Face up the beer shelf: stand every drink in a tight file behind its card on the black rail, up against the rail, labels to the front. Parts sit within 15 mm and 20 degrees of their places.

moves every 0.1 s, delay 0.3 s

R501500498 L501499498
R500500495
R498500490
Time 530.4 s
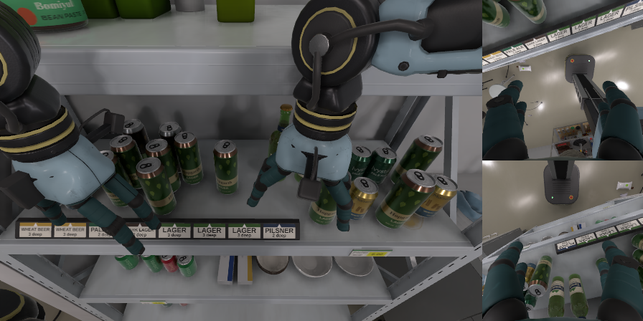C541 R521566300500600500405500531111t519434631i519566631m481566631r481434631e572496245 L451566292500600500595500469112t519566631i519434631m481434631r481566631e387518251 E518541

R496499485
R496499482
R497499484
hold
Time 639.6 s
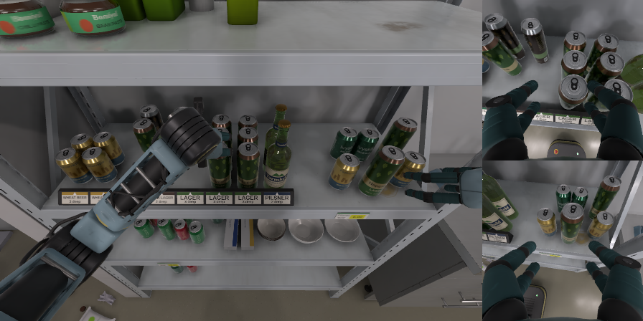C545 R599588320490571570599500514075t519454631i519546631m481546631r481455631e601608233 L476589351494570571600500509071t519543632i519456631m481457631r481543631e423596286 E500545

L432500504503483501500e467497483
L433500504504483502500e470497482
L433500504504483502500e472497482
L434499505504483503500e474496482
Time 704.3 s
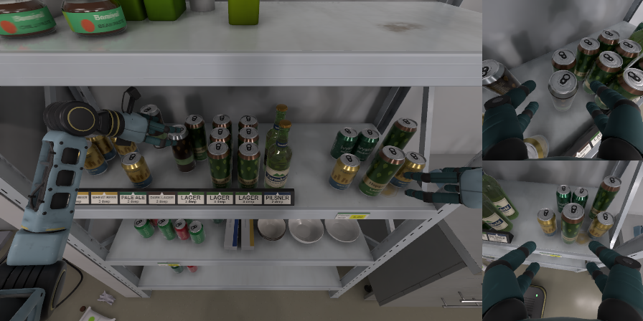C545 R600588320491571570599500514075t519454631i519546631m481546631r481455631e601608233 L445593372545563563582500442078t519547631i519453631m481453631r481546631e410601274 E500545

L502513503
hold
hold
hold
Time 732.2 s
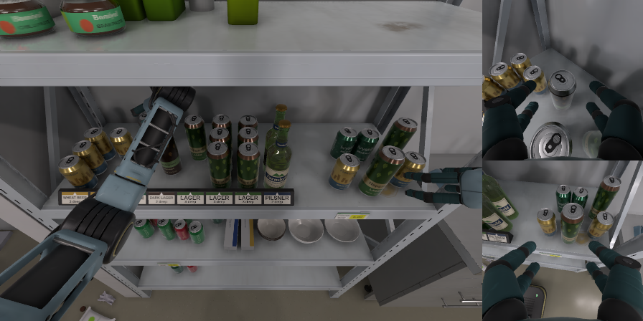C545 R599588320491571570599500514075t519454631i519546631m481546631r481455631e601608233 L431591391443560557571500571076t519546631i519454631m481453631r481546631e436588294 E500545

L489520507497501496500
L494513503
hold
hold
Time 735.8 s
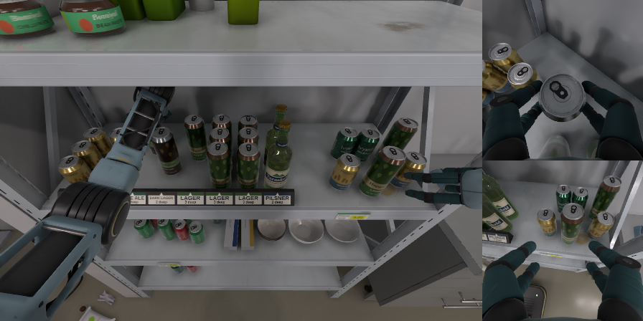C545 R599588320491571570599500514075t519454631i519546631m481546631r481455631e601608232 L422601398453572551573500568054t519534630i519464631m481464631r481535631e435581296 E500545

L490498493500522500500
L490498492501523500500
L490498491501524500500
L490498490500524500500
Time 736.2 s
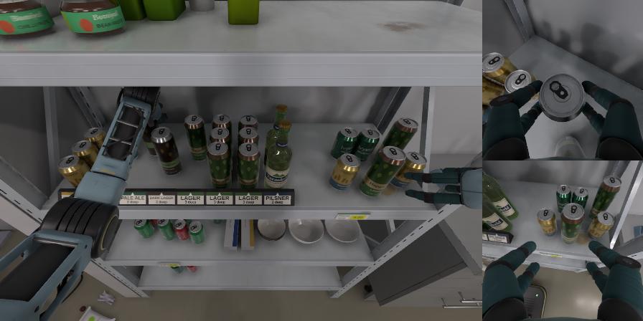C545 R600588320491571570599500514075t519454631i519546631m481546631r481455631e601608232 L421601397462572558584500554054t519534630i519464631m481464631r481535631e429587293 E500545

L491498488500524500500
L492497486500523499500
L494497480500522499500
L496498472500520500500
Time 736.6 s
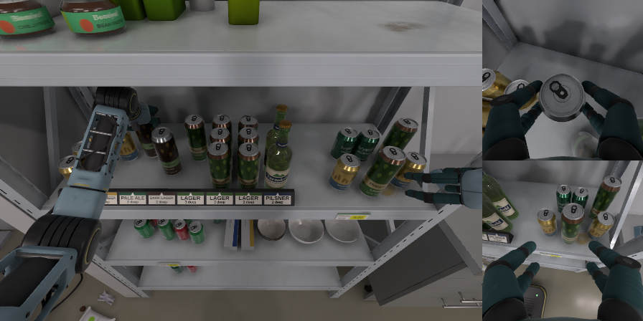C545 R600588320491571570599500514075t519454631i519546631m481546631r481455631e601608232 L418601395479572566595500530054t519534630i519464631m481464631r481535631e421592288 E500545

L498498461500518500500
L500497452500515500500e477518468
L504493448500512500500
L508489448499509500500
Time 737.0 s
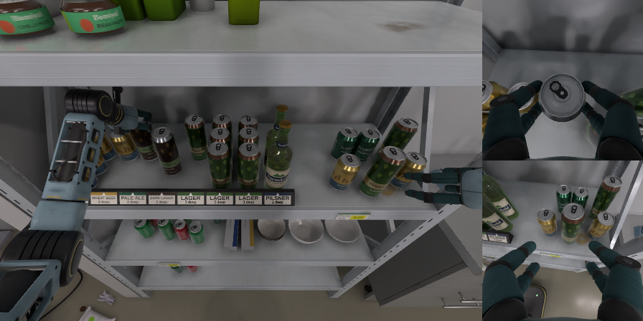C545 R600588320491571570599500514075t519454631i519546631m481546631r481455631e601608232 L416601389500572569600500501054t519534630i519464631m481464631r481535631e414595282 E500545

L514480450499509499500t499486497i500523494m500528493r500473493
L520474452499510499500t499487498i500522495m500526494r500474494
L525477458499513499500i500521495r500475494
L527485464499516500500t500488498i500520496m500525495
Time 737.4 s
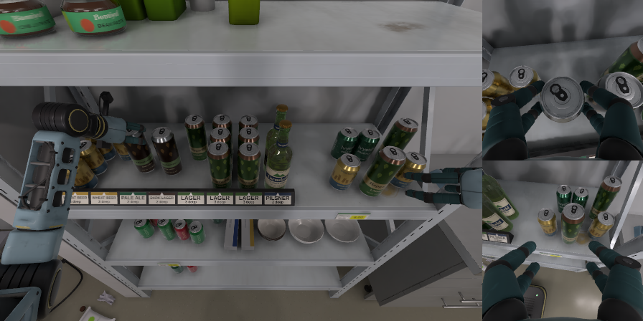C545 R600588320491571570599500514075t519454631i519546631m481546631r481455631e601608232 L417599374510572569599500485048t519532630i519467631m481464631r481535631e407602271 E500545

L528493473499518500500
L528497481499520500500
L527499491499520499500
L525499500500520499500
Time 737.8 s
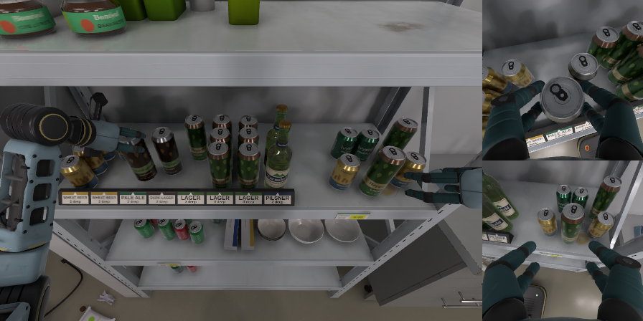C545 R600588320491571570599500514075t519454631i519546631m481546631r481455631e601608233 L425593359519572567596500472049t519532630i519467631m481464631r481535631e405604266 E500545

L520500506500516499500
L514502507500512500500t499488498r500476495
L507509504500507500500
L503515501
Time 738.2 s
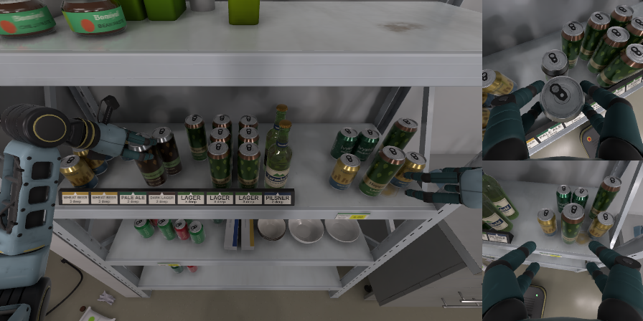C545 R600588320491571570599500514075t519454631i519546631m481546631r481455631e601608233 L434592355534572560587500451049t519532630i519467631m481464631r481535631e405604267 E500545

L501520498
L500522496r500475494
L500519496
L500515496
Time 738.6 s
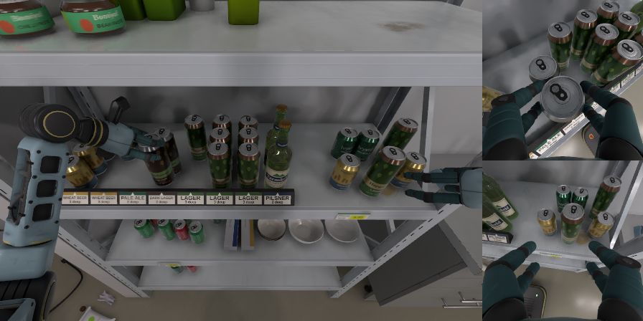C545 R600588320491571570599500514075t519454631i519546631m481546631r481455631e601608232 L438595358540572556581500441049t519532630i519467631m481464631r481535631e406604268 E500545

L500508497
hold
hold
hold
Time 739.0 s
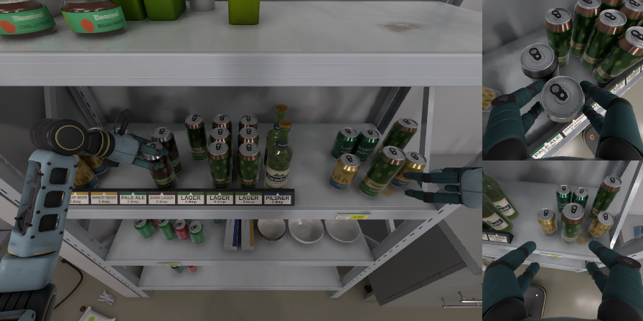C545 R600588320491571570599500514075t519454631i519546631m481546631r481455631e601608232 L438602357541572556581500441049t519532630i519467631m481464631r481535631e407607264 E500545

hold
R504499508500501500500 L499504500t500494499i500510498m500513498r500487498
R510499517500502500500 Lt499500500i500501500m500499500r500499500
R518499531500503500500 L499503499t500502500i500498500m500498500r500502500
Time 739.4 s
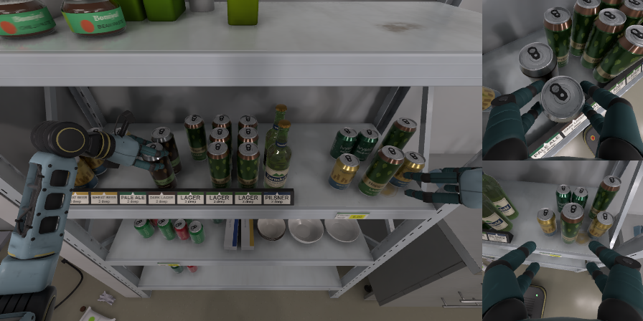C545 R599588321491571570599500514075t519454631i519546631m481546631r481455631e601608233 L438603357540572557581501441049t519532630i519467631m481464631r481535631e407607264 E500545

R524499542501504500500 Lt500504500i500496500m500496500r500504500
R530499550501505500500 Lt500511500i500491500m500491500r500510500
R533499554503505500500 L498499498t500512500i500491500m500491500r500510500
R535499554505505500500 L497492495m500497500r500505500
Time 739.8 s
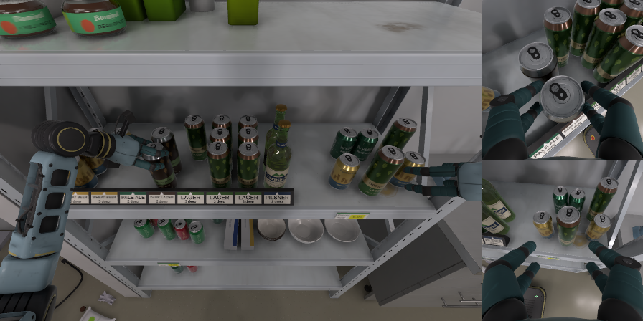C545 R602588324491571570599500512075t519454631i519546631m481546631r481455631e603606236 L438603358541572556581500441052t519533630i519465631m481462631r481536631e407607265 E500545

R537499553507504500500 L494485491501500499500t500502501i500497500
R538499549509502500500 L489475485502499498500r500499500
R537499543510500499500 L482468478503497497500i500501500
R532499533509499499500 L473467470503493498500
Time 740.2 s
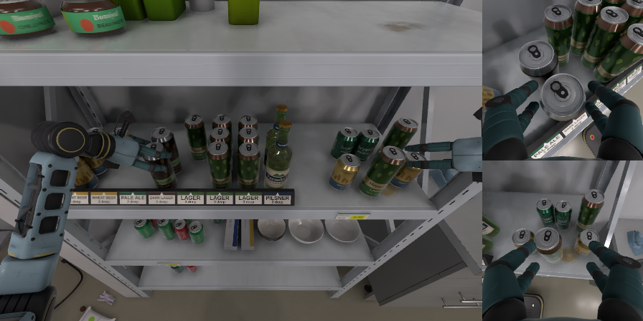C545 R612588341494571571600501508075t519454631i519546631m481546631r481455631e609599246 L438603357541572556581500441071t519544630i519457631m481454631r481545631e407607263 E500545

R525499522507498499500 L464471462502490499500
R514499511 L458480457500486500500
R506498504 L454488455498483501500
L452495455497481501500
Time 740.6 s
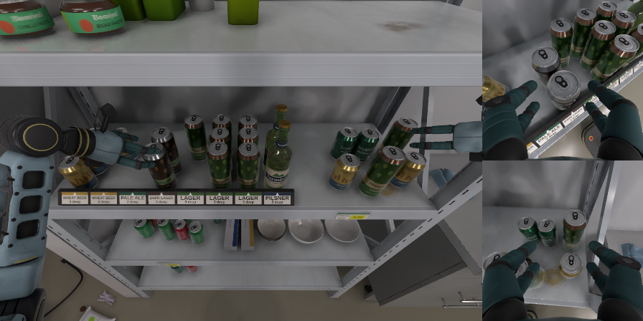C545 R626588359494564577600500507075t519454631i519546631m481546631r481455631e609594255 L432593351540570560583500444073t519544631i519456631m481456631r481545631e403606261 E500545

L451499455497480501500e490503461
L453500458498480501500e489501458
L457500461498482501500e492500462
L466500468499486500500e494499468
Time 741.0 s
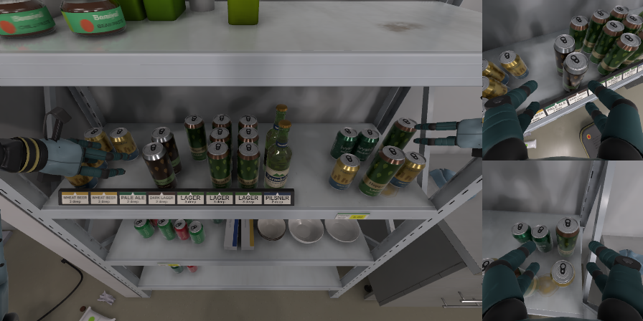C545 R630588363493561579600500509075t519454631i519546631m481546631r481455631e610593257 L418588337529570566592500460072t519544631i519456631m481456631r481545631e400608251 E500545

L475500476499489500500e493496474
L485501486e493495482
hold
hold
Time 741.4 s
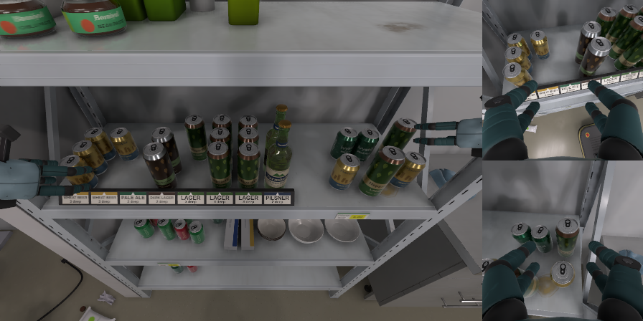C545 R630588363494561579600500508075t519454631i519546631m481546631r481455631e610593257 L404588325516570569598500478072t519544631i519456631m481456631r481545631e398609238 E500545

hold
hold
hold
hold
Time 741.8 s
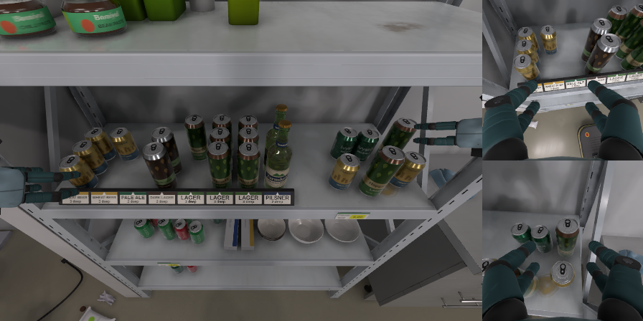C545 R630588363494561579600500508075t519454631i519546631m481546631r481455631e610593257 L399588321510571570599499486072t519544631i519456631m481456631r481545631e396608233 E500545

hold
hold
L499500500
hold
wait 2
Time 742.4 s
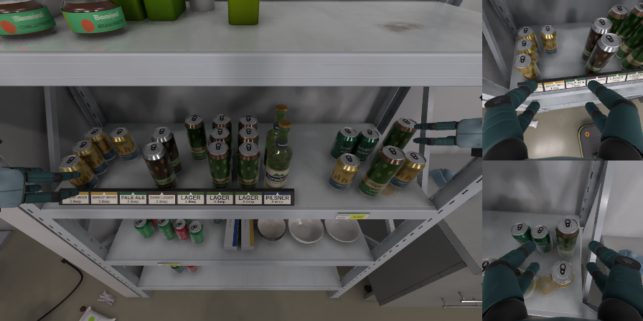C545 R630588363494561579600500508075t519454631i519546631m481546631r481455631e609593257 L399588321510571570599500486072t519544631i519456631m481456631r481545631e396607233 E500545

R500508498499500500500
R500517497497500500500 L500500498
R500527497494500500500
R500534497493500500500
R500538497493500500500
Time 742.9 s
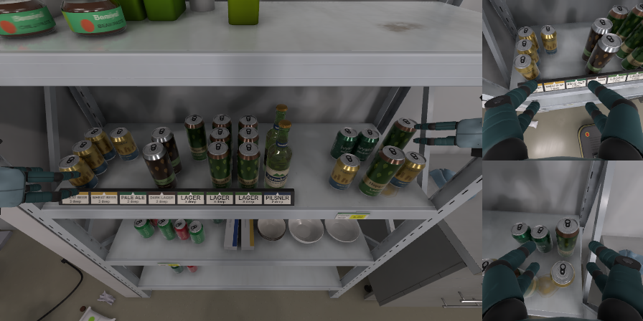C545 R630588363494561579600500508075t519454631i519546631m481546631r481455631e609593257 L399588321510571570599500486072t519544631i519456631m481456631r481545631e396607233 E500545

R500539497494500500500
R499539497
R499539497496500499500
R499533498
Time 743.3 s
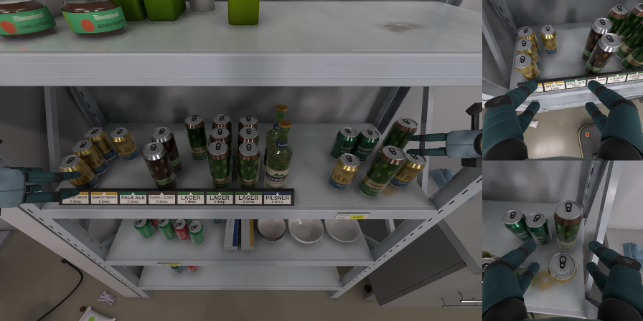C545 R630600362494566575600500508075t519454631i519546631m481546631r481455631e608595256 L399588321510571570599500486072t519544631i519456631m481456631r481545631e396607233 E500545

R500526498
R500515499
hold
hold
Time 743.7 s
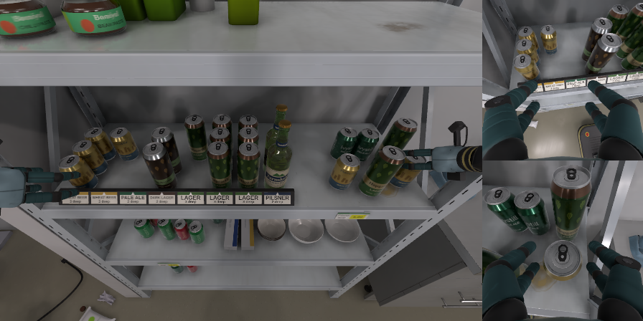C545 R630613362494570571600500508075t519454631i519546631m481546631r481455631e606598255 L399588321510571570599499486072t519544631i519456631m481456631r481545631e396607233 E500545

hold
hold
Rt500513500i500488500m500488500r500511500
hold
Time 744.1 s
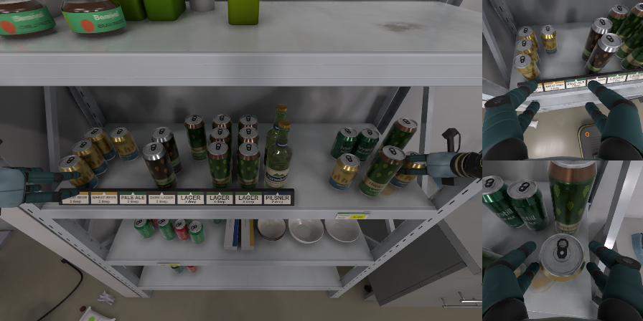C545 R630617362494570571600500508075t519454631i519546631m481546631r481455631e606599254 L399588321510571570599499486072t519544631i519456631m481456631r481545631e396607233 E500545

Rt500512500i500488500m500488500r500511500
Rt500501500i500497500m500497500r500503500
Rt500506500i500489499m500489499r500511499
Rt500513498i500480496m500479496r500521496
Rt500516497i500476495m500476495r500525495
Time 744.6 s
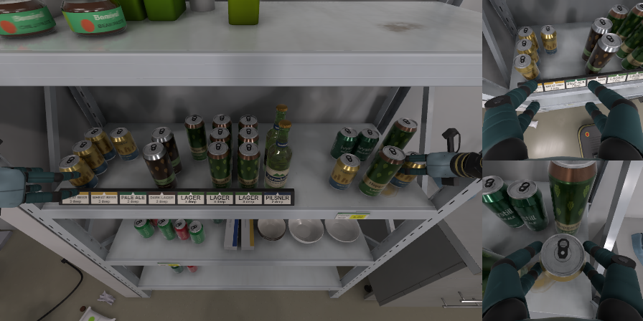C545 R630617362494570571600500508056t519464631i519537631m481537631r481463631e606599254 L399588321510571570599499486072t519544631i519456631m481456631r481545631e396607233 E500545

hold
R500498498
R500496498499500500500
R500493499
R499491499499500500500
R499491499
hold
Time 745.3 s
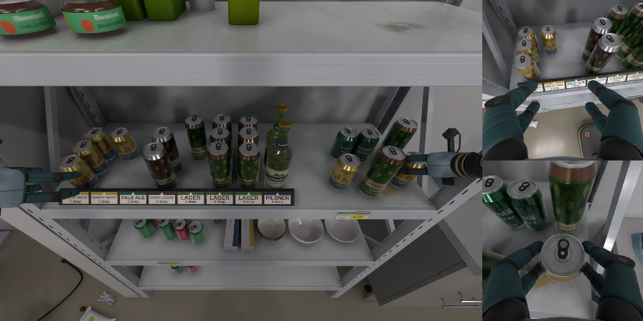C545 R630617362494571571600500508053t519466631i519535631m481535631r481464631e606599254 L399588321510571570599499486072t519544631i519456631m481456631r481545631e396607233 E500545

R499495498500500500500
hold
hold
hold
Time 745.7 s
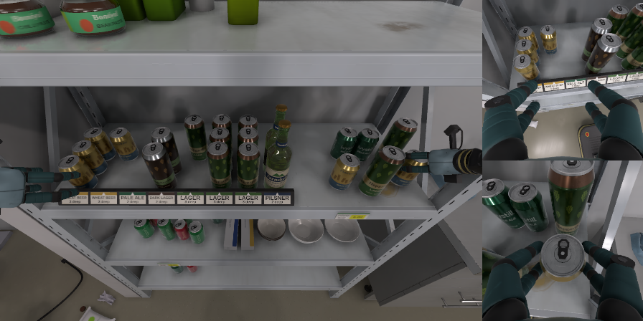C545 R630615362494571570600500508052t519466631i519535631m481535631r481464631e606598255 L399588321510571570599500486072t519544631i519456631m481456631r481545631e396607233 E500545

R497488496500501500500
R495478493500502500500
R490472484500505500500
R486474475500507500500e505503481
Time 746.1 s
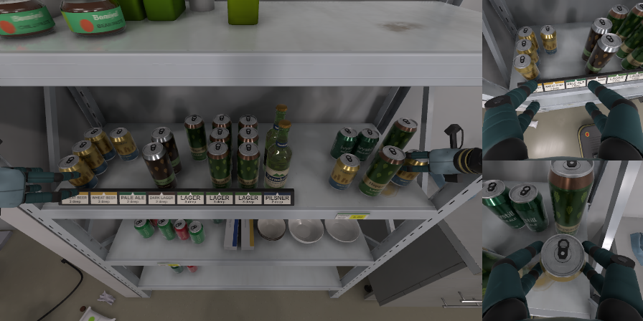C545 R630614362494571570600500508052t519466631i519535631m481535631r481464631e606598255 L399588321510571570599500486072t519544631i519456631m481456631r481545631e396607233 E500545

R483483464500506500500
R483493458500504500500
R482505456
R482514458499499500500
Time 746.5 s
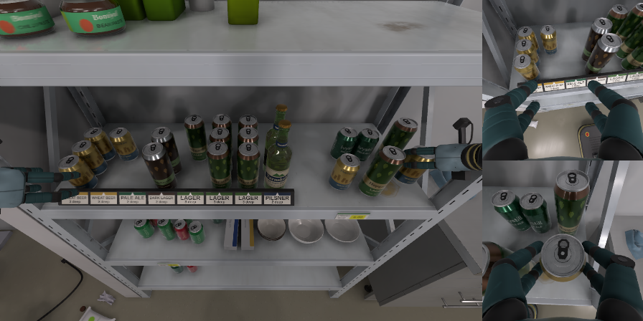C545 R627606356498571570600500502052t519466631i519535631m481535631r481464631e607598252 L399588321510571570599500486072t519544631i519456631m481456631r481545631e396607233 E500545

R480514464
R477510470499497501500
R465505474500496501500
R452502477500495500500
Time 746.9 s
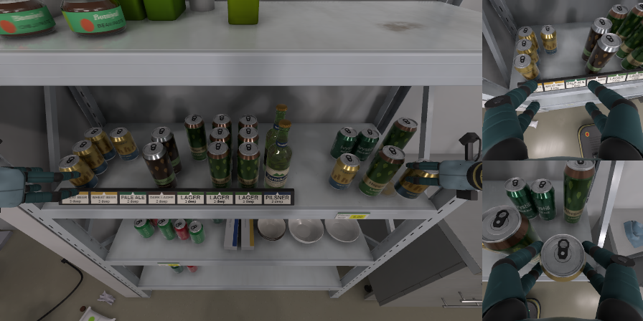C545 R621608343500571570600500500052t519466631i519535631m481535631r481464631e605603240 L399588321510571570599500486072t519544631i519456631m481456631r481545631e396607233 E500545

R440500484500495500500
R434499492500495500500
R433499499499495501500e493505504
R437498502499495501500
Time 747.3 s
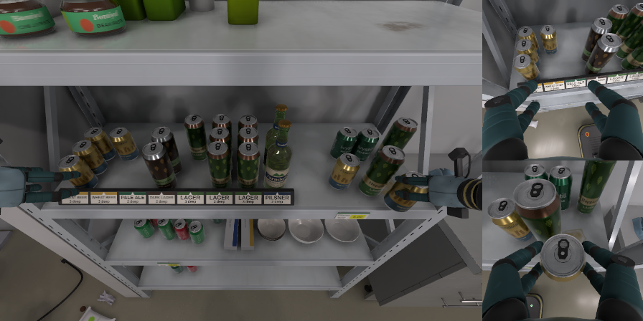C545 R611610335497571570600500504052t519466631i519535631m481535631r481464631e600608231 L399588321510571570599500486072t519544631i519456631m481456631r481545631e396607233 E500545

R449497502500496501500
R460494501500496501500
R465487500500496501500
R465481500500496501500
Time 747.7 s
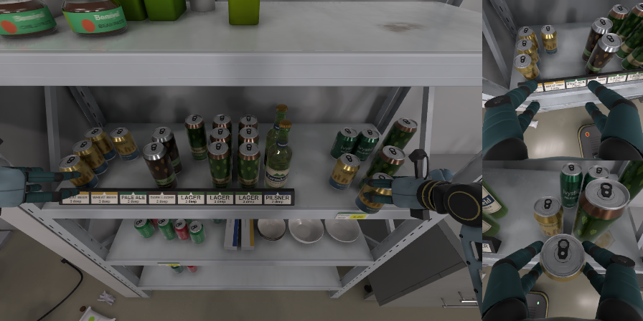C545 R587610334494572569600500509052t519466631i519535631m481535631r481464631e598611231 L399589321510571570599500486072t519544631i519456631m481456631r481545631e396607233 E500545

R466482500
R471487500501497500500
R481493499
hold
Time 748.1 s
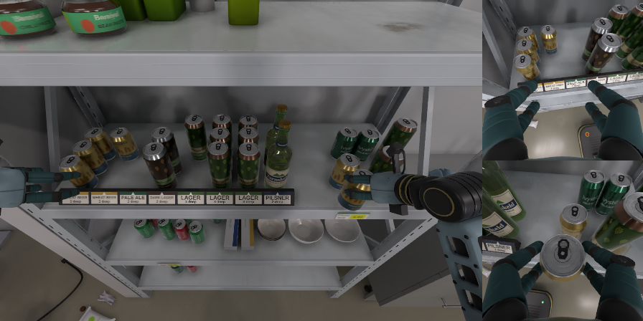C545 R575606335491572569599500513052t519466631i519535631m481535631r481464631e597611236 L399588321510571570599500486072t519544631i519456631m481456631r481545631e396607233 E500545

hold
hold
hold
hold
